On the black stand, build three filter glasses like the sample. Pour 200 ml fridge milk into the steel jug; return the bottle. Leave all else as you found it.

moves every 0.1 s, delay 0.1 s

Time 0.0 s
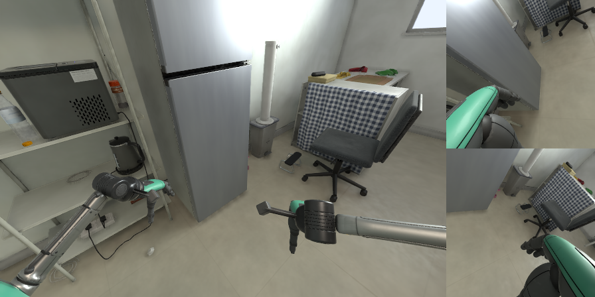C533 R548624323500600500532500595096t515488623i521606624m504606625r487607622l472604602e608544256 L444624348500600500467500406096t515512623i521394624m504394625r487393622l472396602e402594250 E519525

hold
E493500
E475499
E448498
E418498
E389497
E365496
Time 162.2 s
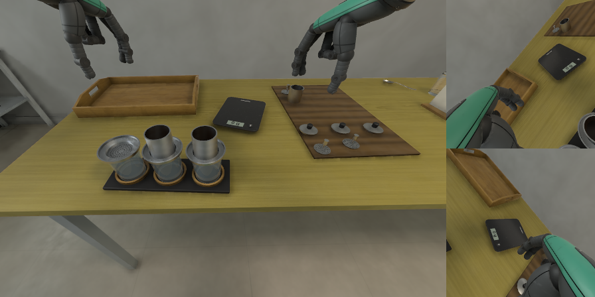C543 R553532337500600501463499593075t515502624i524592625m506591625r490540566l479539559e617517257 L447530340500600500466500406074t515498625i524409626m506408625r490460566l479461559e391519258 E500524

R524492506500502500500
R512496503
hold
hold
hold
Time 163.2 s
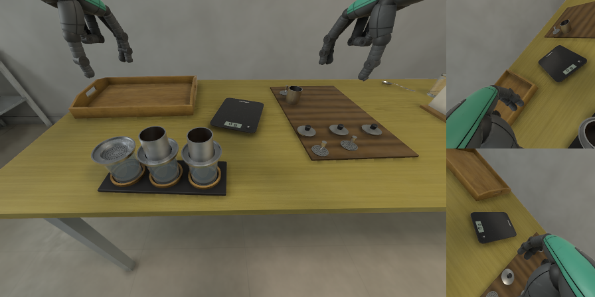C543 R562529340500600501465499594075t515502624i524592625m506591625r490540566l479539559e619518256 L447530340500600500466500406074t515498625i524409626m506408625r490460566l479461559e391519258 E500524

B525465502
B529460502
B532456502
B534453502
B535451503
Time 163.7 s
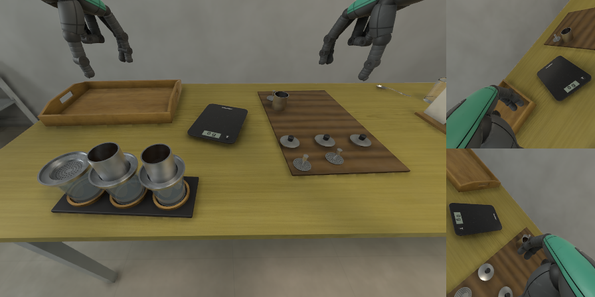C543 R562530340500600501465499594075t515502624i524592625m506591625r490540566l479539559e618517256 L447530340500600500466500406074t515498625i524409626m506408625r490460566l479461559e391518258 E500524

B536450503
B536451502
B534452502
B532455502
B530458502
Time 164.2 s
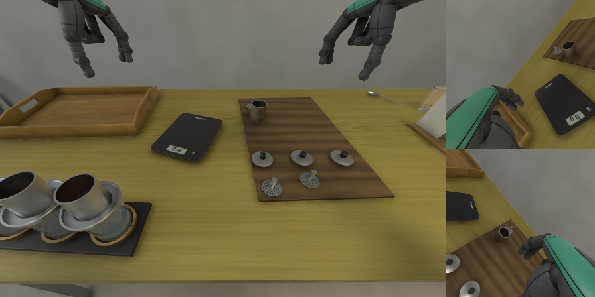C543 R562530340500600501465499594075t515502624i524592625m506591625r490540566l479539559e618517255 L447530340500600500466500406074t515498625i524409626m506408625r490460566l479461559e390518258 E500524

B527464502
B522469502
B517476501
B512483500
B507491500
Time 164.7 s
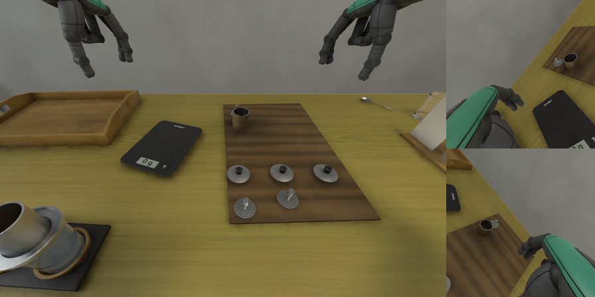C543 R562530340499600500465499594075t515502624i524592625m506591625r490540566l479539559e618517255 L447530340500600500466500406074t515498625i524409626m506408625r490460566l479461559e390518258 E500524

hold
hold
hold
hold
hold
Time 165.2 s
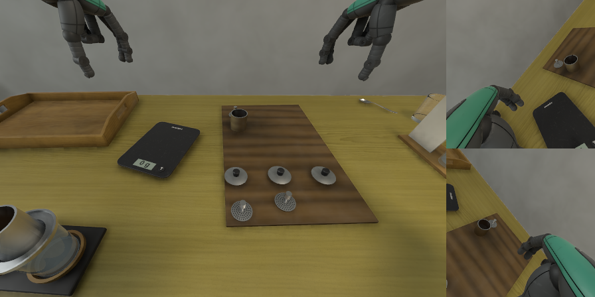C543 R562530340500600501465499594075t515502624i524592625m506591625r490540566l479539559e618518256 L447530340500600500466500406074t515498625i524409626m506408625r490460566l479461559e391519258 E500524

hold
hold
hold
L506504496500501500500t500495500i500503500m501505500
L513509491500502500500t500490500i500509500m501510500
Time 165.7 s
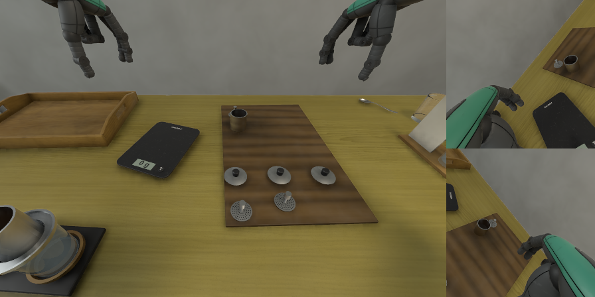C543 R562530340500600501465499594075t515502624i524592625m506591625r490540566l479539559e618518256 L447530339500600500466500406074t515498625i524409626m506409625r490460566l479461559e391518258 E500524

L521515485500503500500t500489500i500510500m500512500
L528520481500504500500t500489500i500510500m500512500
L533523478500505500500t500490500i500511500m500512500
L535525476500506500500t500490500i500512500m500512500
L536525476500506500500t500491500i500506500m500506500
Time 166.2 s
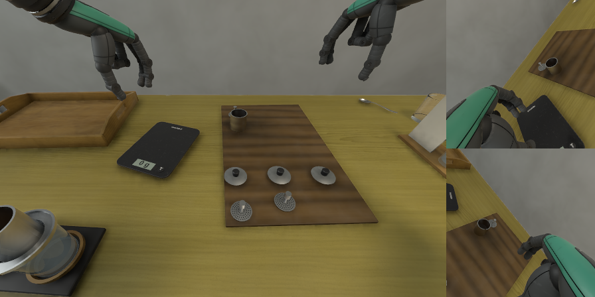C543 R562530340500600501465499594075t515502624i524592625m506591625r490540566l479539559e618517256 L463541329500600500458500409039t515481625i524426626m506428626r490460566l479461559e390522258 E500524

L536525476500505500500t500497500i500506500m500504500e503503505
L536525476500505500500t500497500e504501506
L536525475500506500500t500499499i500504499m500503499e507502509
L536526475500506500500t500493499i499505499m500504499r500500499l500500499e509505512
L536526476499506499500t500499500i500501500m500501500r500500501l500500501e510504513
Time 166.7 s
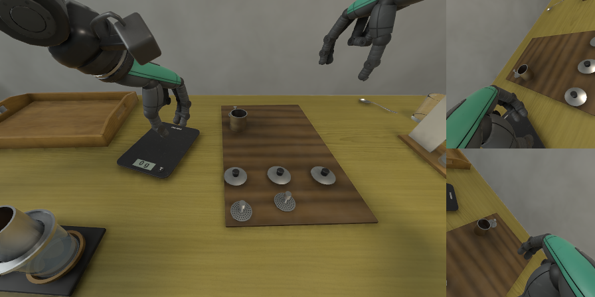C543 R562530340500600501465499594075t515502624i524592625m506591625r490540566l479539559e618518256 L482555316499600501449500414027t515475624i524433625m506433625r490460566l479461559e393524262 E500524

L536526476499506499500t500499500i500499500m500499500l500500501
L536525476500506500500r500500501
L537525476500505500500
L536525476500505500500l500500499
L534524477500505500500
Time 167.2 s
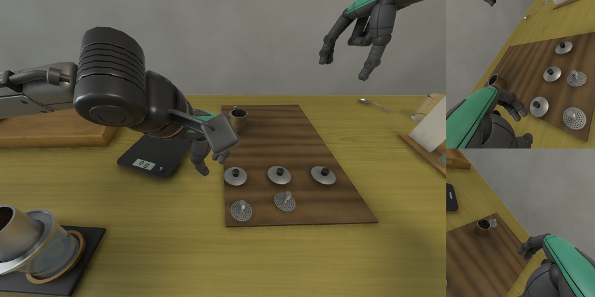C543 R562530340500600501465499594075t515502624i524592625m506591625r490540566l479539559e618517256 L502569303500600500440500420026t515474624i524432625m506432625r490460567l479461560e402526272 E500524

L531522478500505500500e522503517
L524517483500504499500
L517511488500503499500
L509506494
hold
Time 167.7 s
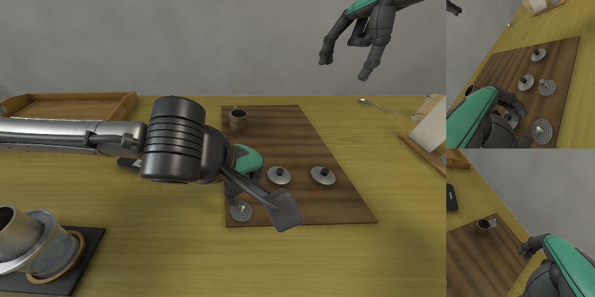C543 R562530340500600501465499594075t515502624i524592625m506591625r490540566l479539559e618518256 L513577295500600500435500424026t515474624i524432625m506432625r490460566l478461559e411529278 E500524

hold
hold
L499507499
L499515498
L500518498
L500516499
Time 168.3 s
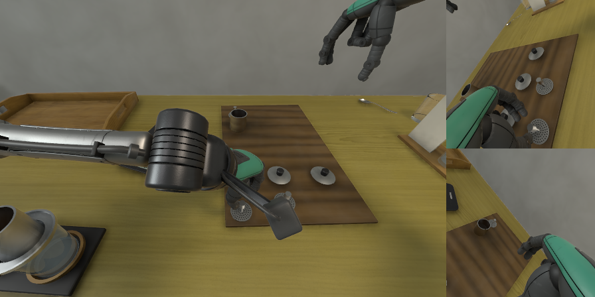C543 R562530340500600501465499594075t515502624i524592625m506591625r490540566l479539559e618518256 L513581295500600499435500424026t515474624i524432625m506432625r490460566l478461559e411531278 E500524

L500510500
hold
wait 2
Lt500496500i500504500m500504500
hold
Li500504500m500504500
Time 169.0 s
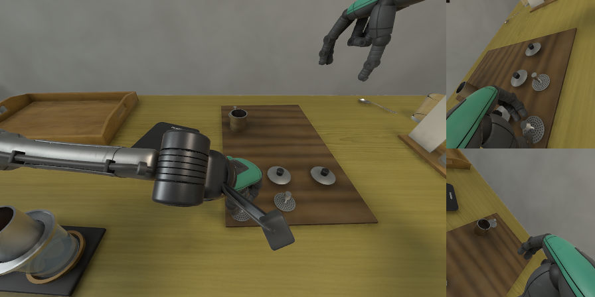C543 R562530340500600501465499594075t515502624i524592625m506591625r490540566l479539559e618518256 L513584295500600500435500424023t515472624i524434625m506434625r490460566l478461559e411533279 E500524

Lt500497500i500504500m500504500
Lt500497500i500504500m500504500
Li500504500m500504500
Lt500497500i500505500m500505500
Lt500497500i500505500m500505500
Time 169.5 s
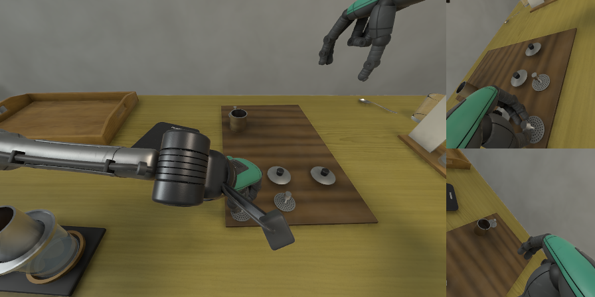C543 R562530340500600501465499594075t515502624i524592625m506591625r490540566l479539559e618518256 L513584295500600500435500424012t515468624i524440625m506440625r490460566l478461559e411533279 E500524

Lt500497500i500505500m500505500
Lt500496500i500505500m500505500
Lt500501500i499500500m500505500
Lt500498499i499502499m500500499
Lt500493498i499504498m500501498r500500498l501500499
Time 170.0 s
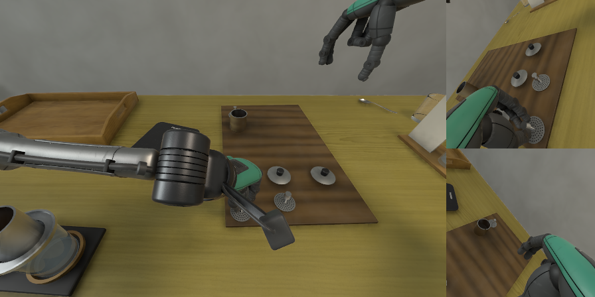C543 R562530340500600501465499594075t515502624i524592625m506591625r490540566l479539559e618518256 L513584295500600500435500424007t515467625i524444626m507447626r490460566l478461559e411533279 E500524

Lt501490497i499505498r500500497l501500497
Lm500502499
Lt501493498m499503499r500500497
Lr500500497l501499497
Lt501493498i499505498
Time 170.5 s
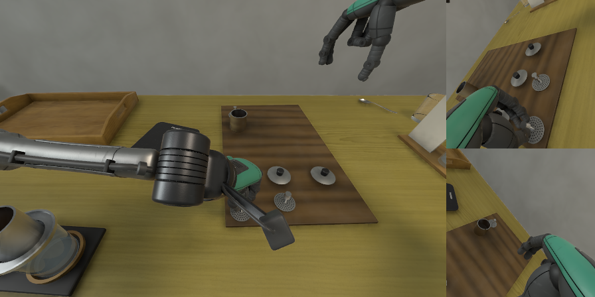C543 R562530340500600501465499594075t515502624i524592625m506591625r490540566l479539559e618518256 L513584295500600500435500424005t515465624i524444625m506446625r490460563l479461557e411533279 E500524

Lr500500497
L500496499t502492498i499506498r500500497l500500498
L500491499l500500498
L500483500r500499497l500500498
L500475500t501492498l500499498e500485499
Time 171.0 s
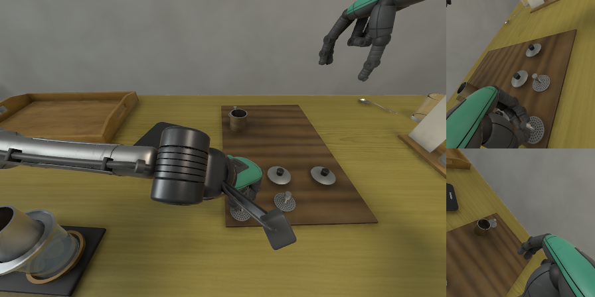C543 R562530340500600501465499594075t515502624i524592625m506591625r490540566l479539559e618518256 L513583294500600500435500424004t515465624i524444625m506447624r490460559l479460553e411532278 E500524

L494469503500499500500t501491498i498507498m500503499
L485465509500498500500r500499499
R497503502 L474467516500496500500t502491497i498508497l500499499
R491507506 L465472522500495501500r499499499
R484513511 L461475525500494501500t502490497r499499499
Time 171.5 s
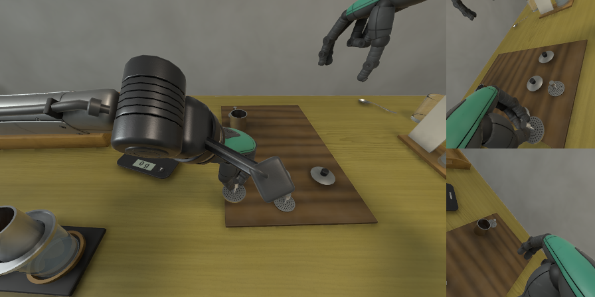C543 R562530340500600501465499594075t515502624i524592625m506591625r490540566l479539559e618518256 L507567299500600500438500422004t515464624i524444626m506447625r490459557l478459551e406525275 E500524

R477520517 L460476526500494500500r499498499
R472525521 L460475526500494500500e479495479
R469528523 L460475526500494500500e482494480
R468529524 L461475525500494500500
R467529524 L461475525500494500500
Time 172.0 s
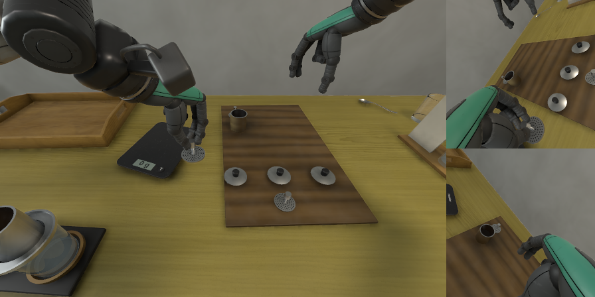C543 R548543350500600500465500594075t515502624i524592625m506591625r490540566l479539559e609520267 L484553314500600500448500415003t515464624i524444626m506447625r489457556l478458550e393523262 E500524

R467529524 L461476525500494501500
R467529525500501500500 L461476525500494501500
R467529525e471504521 L461475525500494500500
R467529524 L461475525500494500500
R468528523 L461476525501494500500e498492495
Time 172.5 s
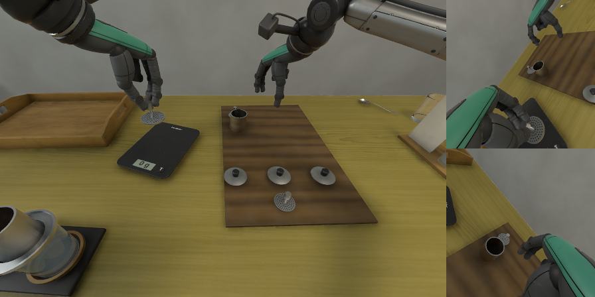C543 R530559363500600499466501594075t515502624i524592625m506591625r490540566l479539559e594523279 L463540327500600500458500409003t515464624i524444626m506447625r489457556l478458550e389522257 E500524

R470527523 L463477524501494500500e500492497
R475522519 L468480520500495501500
R481516514 L477485514500496501500
R489509509 L487491508
R496504503 L495496503
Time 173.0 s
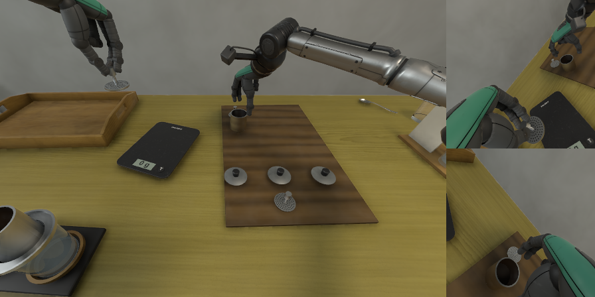C543 R517571373500600499466500594075t515502624i524592625m506591625r490540566l479539559e580527286 L447530338500600500466500406003t515464624i524444626m506447625r489457556l478458550e390519257 E500524

hold
hold
hold
hold
hold
R501499500
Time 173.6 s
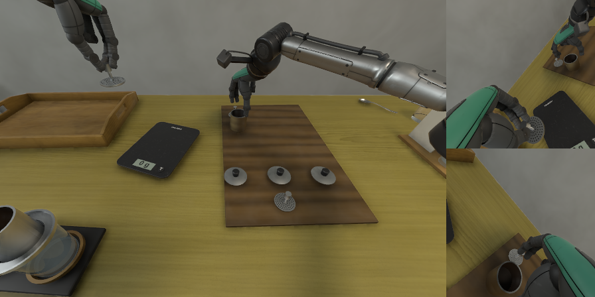C543 R516571374500600500466500594075t515502624i524592625m506591625r490540566l479539559e580527286 L446530338499600500466500406003t515464624i524444626m506447625r489457556l478458550e390519257 E500524

hold
R501499500
hold
hold
R500505500
R500512500
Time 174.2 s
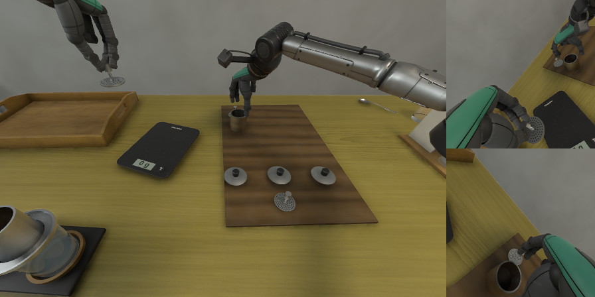C543 R517571374500600500466500594075t515502624i524592625m506591625r490540566l479539559e580527286 L446530338499600500466500406003t515464624i524444626m506447625r489457556l478458550e390519257 E500524

R500517500
R500518500
R500517500
R500513500
R500508499
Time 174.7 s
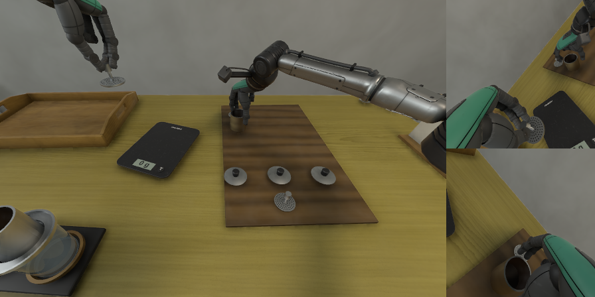C543 R516581374500600500466500594075t515502624i524592625m506591625r490540566l479539559e580532286 L446530338499600500466500406003t515464624i524444626m506447625r489457556l478458550e390519257 E500524

hold
R500499500
hold
Rt500503500i500497500m500497500
Rt500508500i500491500m500492500
Rt500512500i500488500m500488500 Lt502489497i498509497m500502500
Rt500511500i500488500m500488500
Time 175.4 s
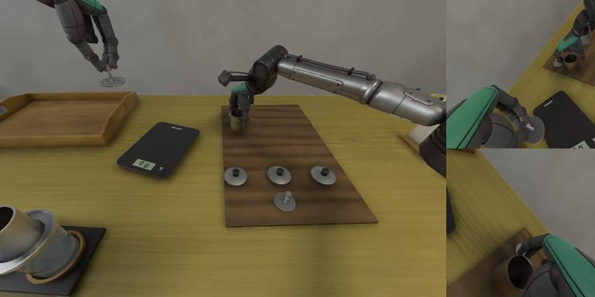C543 R516582374500600500466500594069t515504624i524588625m506588625r490540566l479539559e580532286 L446530338499600500466500406003t515464624i524444626m506447625r489457556l478458550e390519257 E500524

Rt500511500i500489500m500489500
Rt500498500i499500500m500495500
Rt500502500i500499500m500500499
Rt501509499i499497499m500498499r500500498l500501499
Rt501516498i500493499m500496498r500500497l501500497
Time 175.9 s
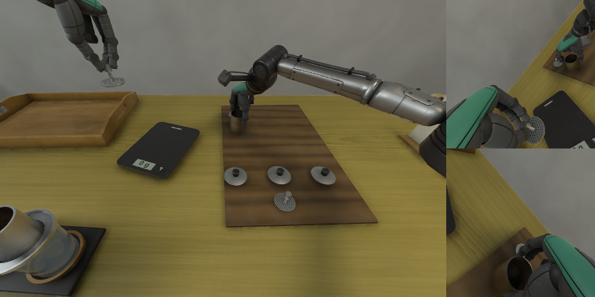C543 R516582374500600500466500594052t515512625i524579625m506578625r490540566l479539559e580532286 L446530338499600500466500406003t515464624i524444626m506447625r489457556l478458550e390519257 E500524

Rm500495499l501501497
Rt501515498i499491499m500492498r500500497
Rm500492499r500500497l501501498
Rl500500498
Ri499491499r500500497l500500498
hold
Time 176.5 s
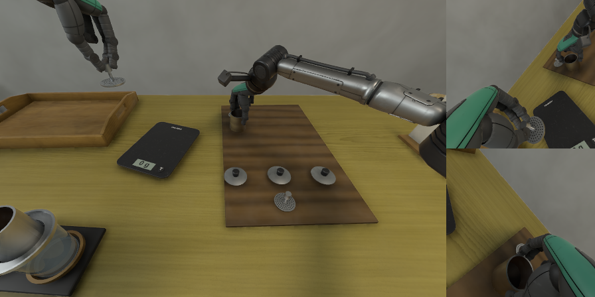C543 R516582374500600500466500594049t515513624i524579625m506577625r490540561l479540555e580532286 L446530338499600500466500406003t515464624i524444626m506447625r489457556l478458550e390519257 E500524

Rr500501497l500501498
R500494500
R500487500
R501478499t501515498r499501498l500501498
R504473496e504485498
R514468488
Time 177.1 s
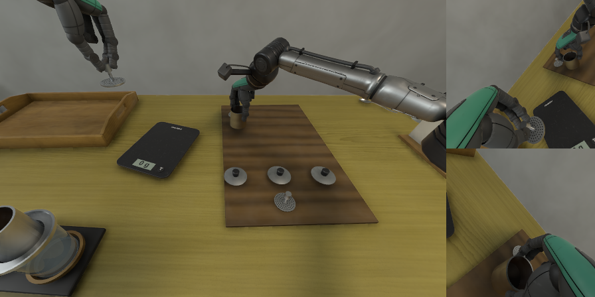C543 R517575374500600500466500594049t515513624i524578625m506577625r490541557l478541552e581529285 L446530338499600500466500406003t515464624i524444626m506447625r489457556l478458550e390519257 E500524

R524466480r500502499
R531467476
R533468474
R534468473
R534468473499499499500
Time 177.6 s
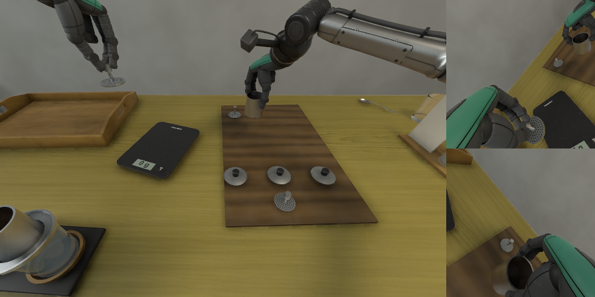C543 R531558363500600501466499594049t515513624i524578625m506577625r490543556l478542551e598522277 L446530338499600500466500406003t515464624i524444626m506447625r489457556l478458550e390519257 E500524

R533468473e528488476
R533468473
R534467473
R534468473
R532469474 Lt503490496m500503498
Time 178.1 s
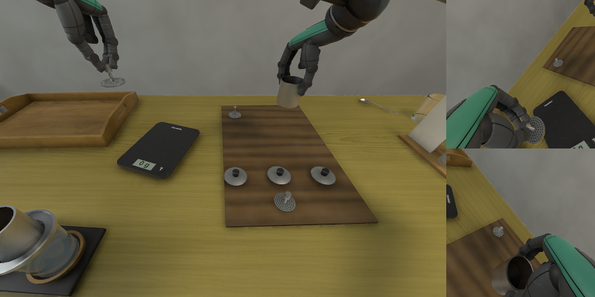C543 R549541349500600501466500594049t515513624i524578625m506577625r490543556l478542551e612518264 L446530339499600500466500406003t515464624i524444626m506447625r489457556l478458550e390519257 E500524

R530472476
R523478481
R516485487
R508491494 Lm500501500
hold
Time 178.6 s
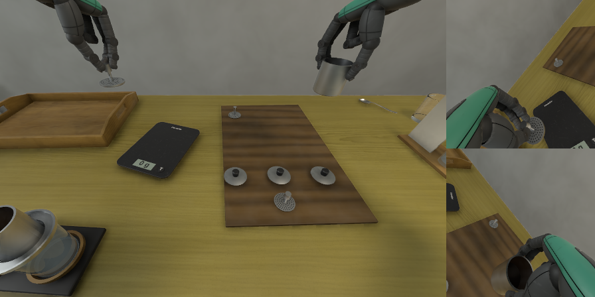C543 R561530339500600500466500594049t515513624i524578625m506577625r490543556l478542551e618518257 L446530339499600500466500406003t515464624i524444626m506448625r489457556l478458550e390519257 E500524

hold
hold
B500500501
B496502509
B490504524
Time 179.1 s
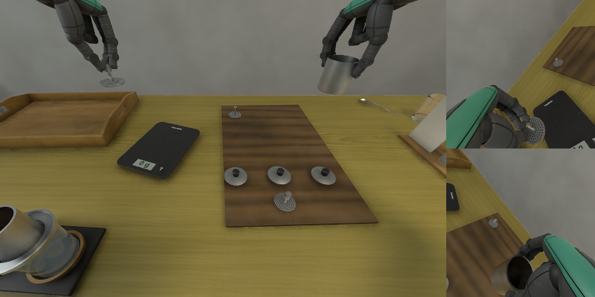C543 R561530339500600500466500594049t515513624i524578625m506577625r490543556l478542551e617517256 L446530338499600500466500406003t515464624i524444626m506447625r489457556l478458550e389519257 E500524

B484507542
B478509555
B474511563
B473511566
B475510564
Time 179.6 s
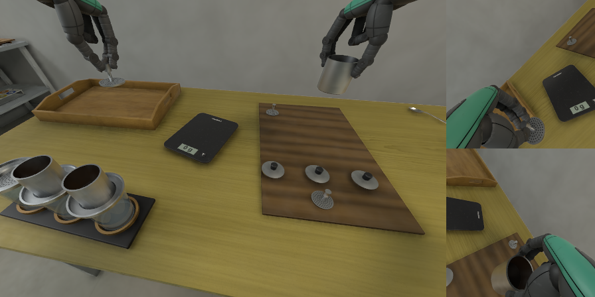C543 R561529339501600500465500594049t515513624i524578625m506577625r490543556l478542551e618518257 L446530339499600500466500406003t515464624i524444626m506447625r489457556l478458550e390519257 E500524

B479509556
B484507543
B490505527
B495502513
B496504514
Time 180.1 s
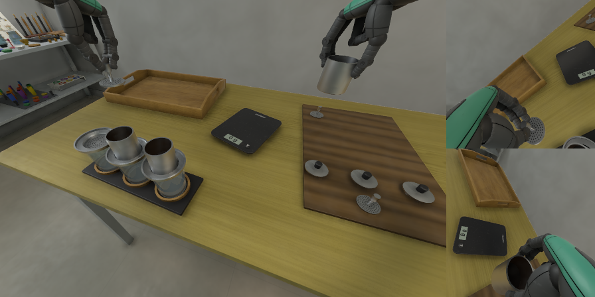C543 R561529339501600500466500594049t515513624i524578625m506577625r490543556l478542551e618518257 L446530339500600500466500406003t515464624i524444626m506447625r489457556l478458550e390519257 E500524

B491508527
Lt502490497i498510496m500502498 B485514545
B481518558
B479520565
B478520566
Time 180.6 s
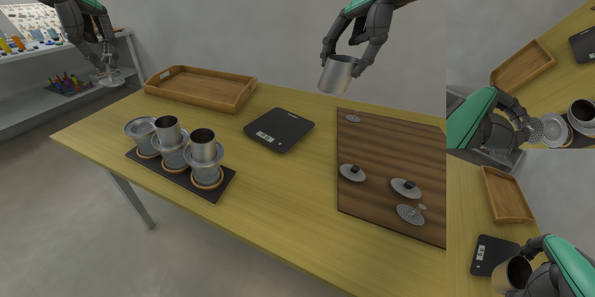C543 R561529339501600500465500594049t515513624i524578625m506577625r490543556l478542551e618518257 L446530339499600500466500406003t515464624i524445626m506447624r489457556l478458550e390519257 E500524

B479518561
R502500499 B483515552
B488511538
B494506520
hold
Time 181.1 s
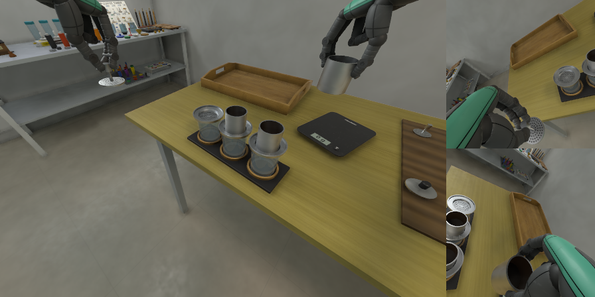C543 R561529339501600500465500594049t515513624i524578625m506577625r490543556l478542551e618518257 L446530339500600501466500406003t515464624i524445625m506447624r489457556l478458550e391519258 E500524

hold
hold
hold
hold
hold
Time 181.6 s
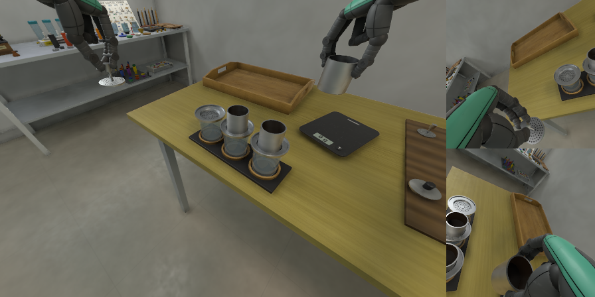C543 R561530339500600500466500594049t515513624i524578625m506577625r490543556l478542551e618518257 L446530338499600500466500406003t515464624i524445625m506447624r489457556l478458550e390519257 E500524

hold
Lt503490497m500501500
hold
hold
L505500500
